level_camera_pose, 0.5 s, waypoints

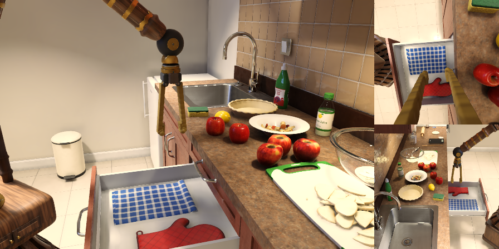R -60 403 1048, -1 100 -1, 95 1 31, 61. Camera 732, 0 35 94, 100 0 0
R485601512499600499595501531061

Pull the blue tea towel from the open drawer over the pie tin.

R487646517500600500597500523060
